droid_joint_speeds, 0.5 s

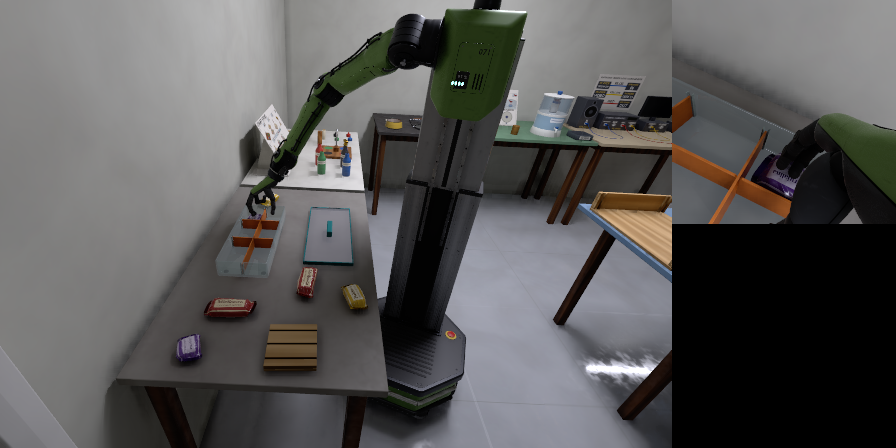R joints -46 53 64 -5 118, 142 -620 805, 20 18 -96, 37 -93 -10, 56, tips 15 11 124, 24 83 126, 6 82 125, -10 41 66. Torso joints 854. Base. Camera 1058 9 1433, -80 -29 -53, -37 93 5

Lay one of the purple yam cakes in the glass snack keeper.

[-0.11, 0.04, 0.11, -0.08, 0.06, 0.41, 0.000, 0.000, 0.000, 0.000, 0.000, 0.000, 0.000, 0.000, 0.000, 0.000, 0.000, 0.000, 0.000, 0.000, 0.000, 0.000]
